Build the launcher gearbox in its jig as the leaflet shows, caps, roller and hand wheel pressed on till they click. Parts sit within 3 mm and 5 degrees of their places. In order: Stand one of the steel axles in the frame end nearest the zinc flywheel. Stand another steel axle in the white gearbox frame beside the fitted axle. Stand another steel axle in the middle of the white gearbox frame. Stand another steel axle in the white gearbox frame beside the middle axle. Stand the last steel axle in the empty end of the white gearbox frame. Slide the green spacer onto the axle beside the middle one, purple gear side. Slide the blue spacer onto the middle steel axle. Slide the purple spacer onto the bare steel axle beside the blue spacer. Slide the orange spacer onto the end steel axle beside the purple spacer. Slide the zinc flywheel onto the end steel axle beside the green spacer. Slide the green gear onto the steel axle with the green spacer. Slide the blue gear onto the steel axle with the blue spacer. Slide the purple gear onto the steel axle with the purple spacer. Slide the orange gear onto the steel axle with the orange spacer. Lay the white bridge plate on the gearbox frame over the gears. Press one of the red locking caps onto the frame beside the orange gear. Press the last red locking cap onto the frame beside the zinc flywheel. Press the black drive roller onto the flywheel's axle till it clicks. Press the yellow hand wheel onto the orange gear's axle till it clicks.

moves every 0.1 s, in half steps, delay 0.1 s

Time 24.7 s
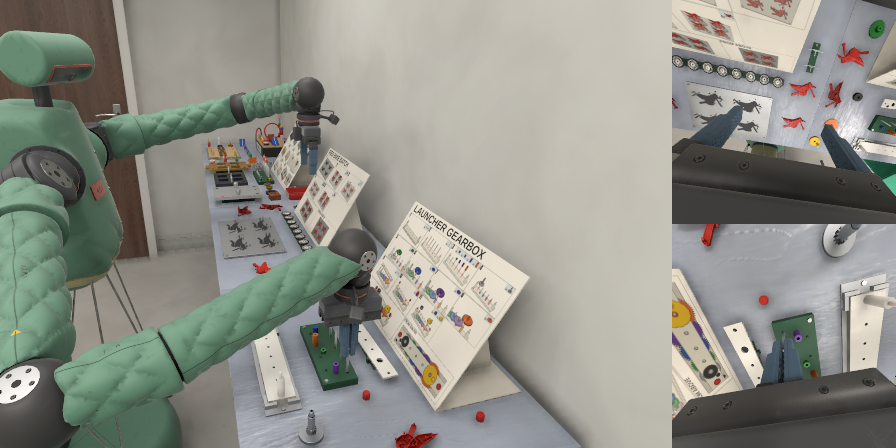C522 R511638423500600500405500470003e407607355 L483584566500600500528500404110e411552668

R421464486
R407486484 L496496502
R404504483
R407520485
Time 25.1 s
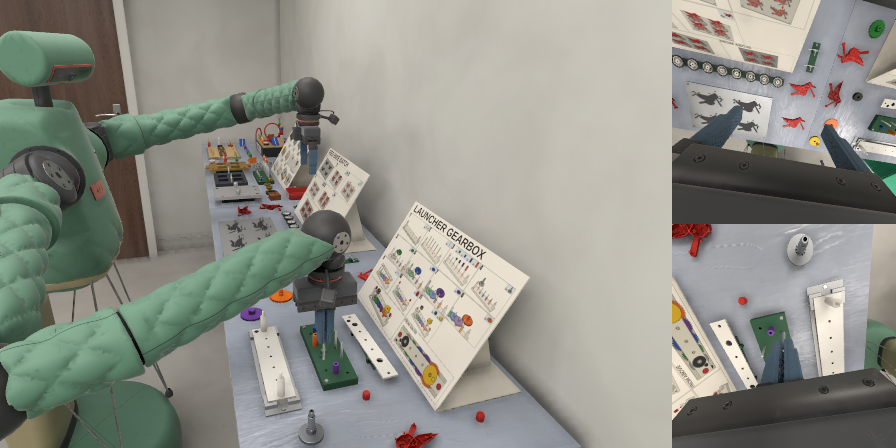C522 R497631421500600499405500470003e396593346 L483584566500600500527500404110e411552668

R412528485
R429532489
R452528491502498499500
R476520496
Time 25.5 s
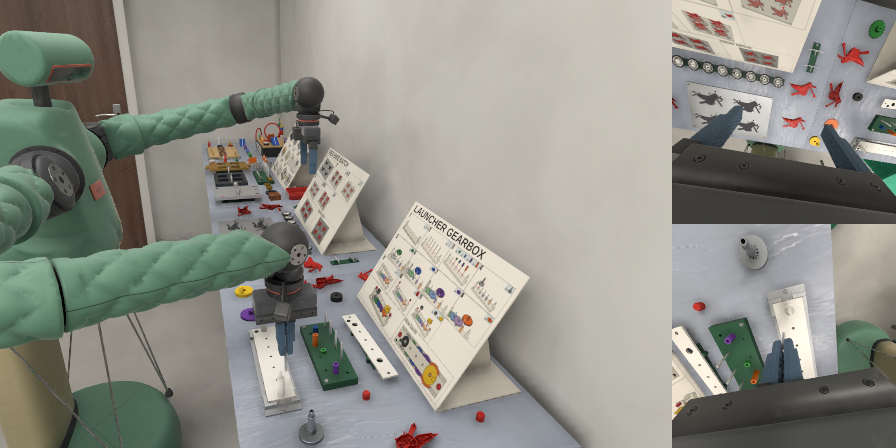C522 R480636418500600499405500470003e381564340 L483584566500600500528500404110e411552668

R490506498500500500500
hold
hold
hold
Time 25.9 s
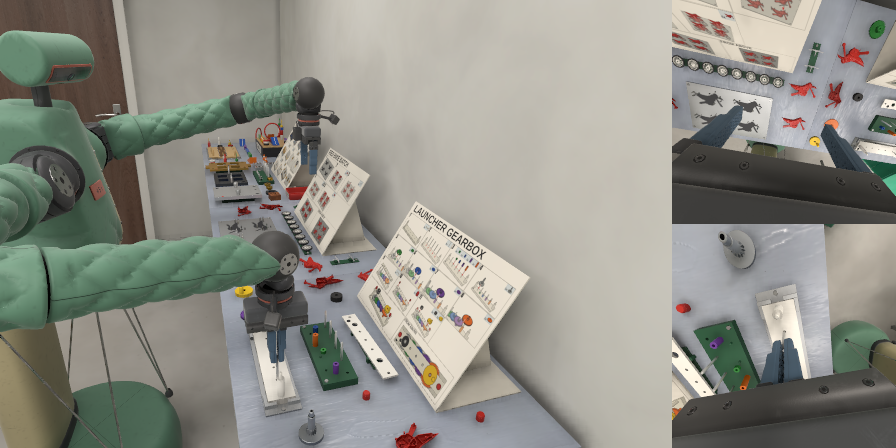C522 R477639417500600500405500470003e380559340 L483584566500600500528500404110e411552667

hold
R496496502
hold
R496498502
hold
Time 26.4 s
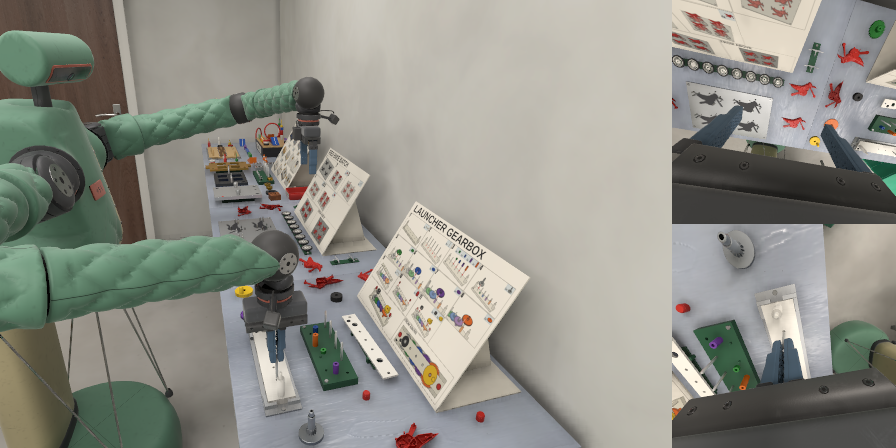C522 R477639417500600500405500470003e379559340 L483584566500600500528500404110e411552668

R496496502
hold
hold
R497500499
R497504499
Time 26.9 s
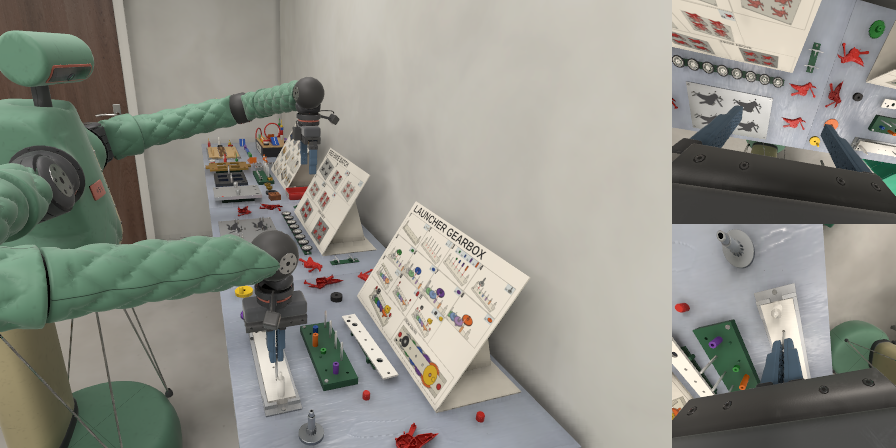C522 R477639417500600500405500470003e379559340 L483584566500600500528500404110e411552668

R497508499
R498510501
R498512501
R498510501
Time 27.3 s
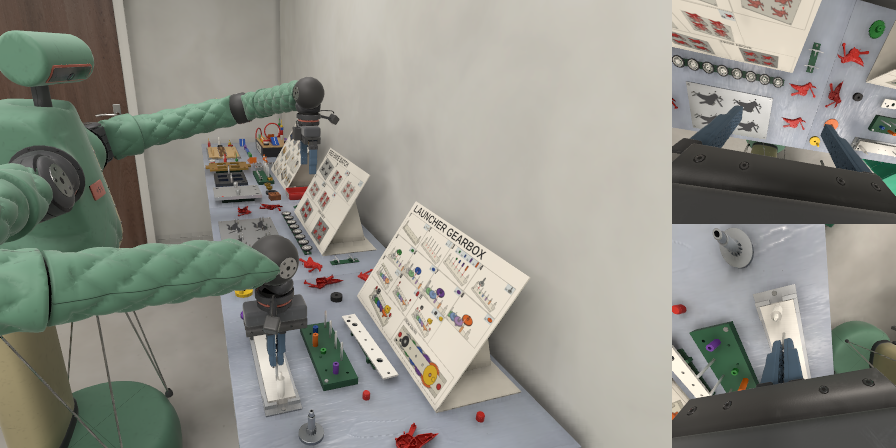C522 R477642417500600500405500470003e380560340 L483584566500600500528500404110e411552668

hold
R496498502
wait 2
R498498501500500500514
hold
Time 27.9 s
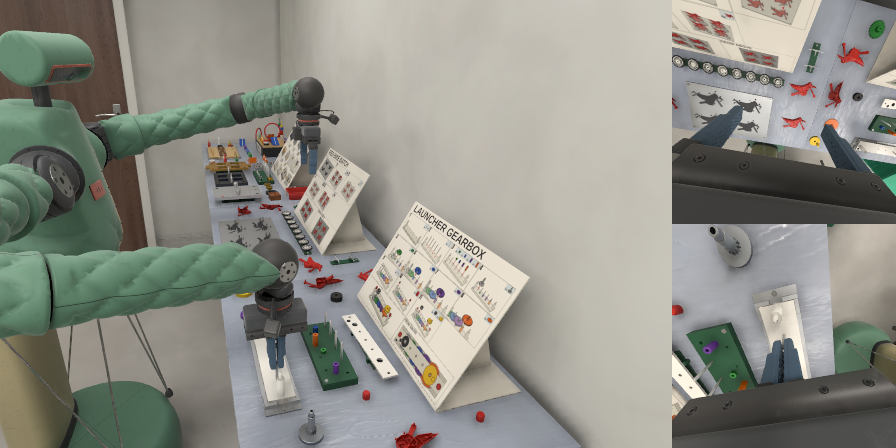C522 R477643417500600500405500470003e380561340 L483584566500600500528500404110e411552668

hold
hold
R498488501500500500507
R502470504
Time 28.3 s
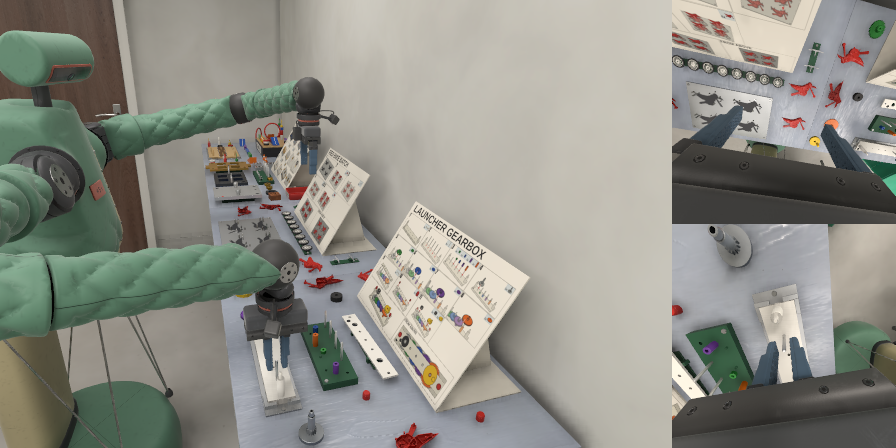C522 R477643417500600500405500470017e380561340 L483584566500600500528500404110e411552668

R516454510
R541450523
R561456532
R571474535e584678539
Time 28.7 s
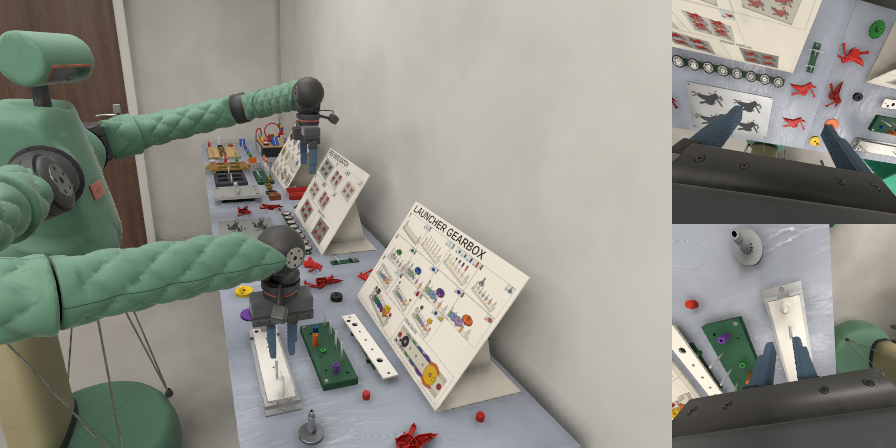C522 R481636419500600500405500469024e383569340 L483584566500600500528500404110e411552668

R572488537e588660552
R576498542
R580510545
R571518540
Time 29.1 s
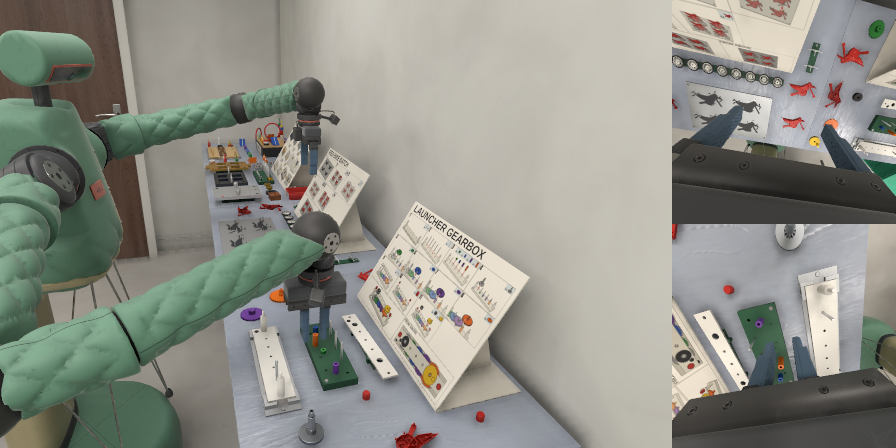C522 R497633426500600500405500470024e399599349 L483584566500600500527500404110e411552667

R551524529e558554550
R526518514e532522527
R509506505
hold
